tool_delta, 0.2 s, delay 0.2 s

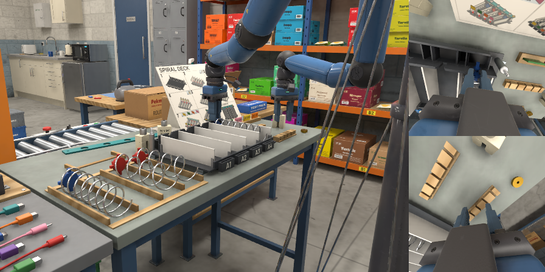R 315 294 1325, 1 100 0, 98 -1 21, 40. L 43 283 1283, 1 100 1, 64 -1 77, 17. Base. Camera 1219, 0 27 96, 100 -1 0

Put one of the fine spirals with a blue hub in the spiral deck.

R500500500500500500500 L500500494500500500505 B500500500
